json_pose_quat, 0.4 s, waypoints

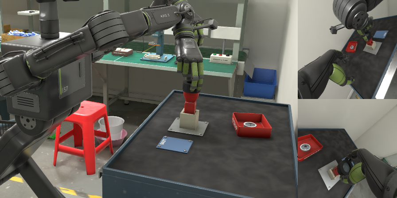R 509 31 148, 0 -1 -100, 52 -85 1, 52, tips 16 13 125, 24 80 126, 6 80 126, -10 43 56, -22 42 51. L 434 244 227, 3 -2 -100, -88 47 -4, 52, tips 15 -13 124, 24 -80 125, 6 -80 125, -10 -40 66, -21 -39 59. Base. Camera 747 -983 458, -33 88 -33, 93 36 3
{"right": {"position": [0.509, 0.031, 0.148], "rotation": [0.006, 0.962, 0.272, 0.000], "gripper": 0.052, "thumb": [0.016, 0.013, 0.125], "index": [0.024, 0.080, 0.126], "middle": [0.006, 0.080, 0.126], "ring": [-0.010, 0.043, 0.056], "little": [-0.022, 0.042, 0.051]}, "left": {"position": [0.434, 0.244, 0.227], "rotation": [0.011, -0.514, 0.857, -0.016], "gripper": 0.052, "thumb": [0.015, -0.013, 0.124], "index": [0.024, -0.080, 0.125], "middle": [0.006, -0.080, 0.125], "ring": [-0.010, -0.040, 0.066], "little": [-0.021, -0.039, 0.059]}, "base": [0.000, 0.000, 0.000]}

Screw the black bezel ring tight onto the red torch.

{"right": {"position": [0.510, 0.030, 0.148], "rotation": [0.005, 0.833, 0.554, -0.003], "gripper": 0.065, "thumb": [0.015, 0.007, 0.125], "index": [0.024, 0.087, 0.126], "middle": [0.006, 0.087, 0.126], "ring": [-0.010, 0.041, 0.062], "little": [-0.021, 0.040, 0.056]}, "left": {"position": [0.434, 0.244, 0.226], "rotation": [0.011, -0.514, 0.857, -0.015], "thumb": [0.014, -0.013, 0.124], "index": [0.024, -0.081, 0.125]}}
